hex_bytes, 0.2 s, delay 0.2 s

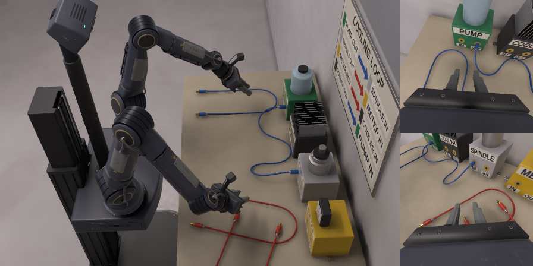R 60 1274 927, 55 65 53, 71 -1 -71, 29. L 118 1250 1443, 64 76 9, 13 0 -99, 32. Base. Camera 1386, -5 72 69, 100 6 0

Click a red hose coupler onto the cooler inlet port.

71180B7CA92F7556EBBB9800800800800800800B51800800800
